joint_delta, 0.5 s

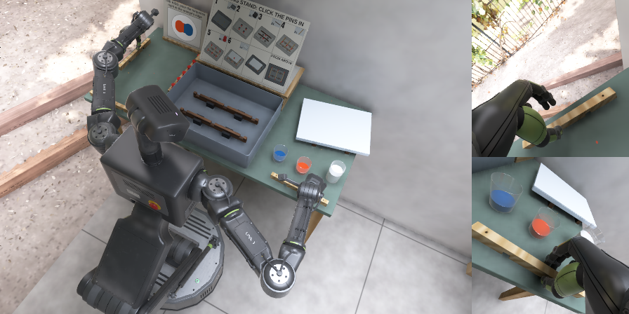R joints 86 122 -85 130 84 -52 15, 293 -470 819, 4 0 -100, 100 -7 4, 12, tips 15 33 124, 24 60 125, 6 60 125, -10 40 64, -21 39 58. L joints 102 40 -108 39 64 -89 87, 601 550 862, 0 6 -100, -1 -100 -6, 38, tips 15 -20 124, 24 -73 126, 6 -74 125, -10 -40 66, -21 -39 60. Torso joints 237. Base. Camera -415 -462 2002, 51 21 -84, 46 -89 6

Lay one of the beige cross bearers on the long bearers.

R528479624458630381409488t501512497i499494498m500496499r500500494l500501496 L501500500500500500499500t500500500r500500500l501500499 B500500500
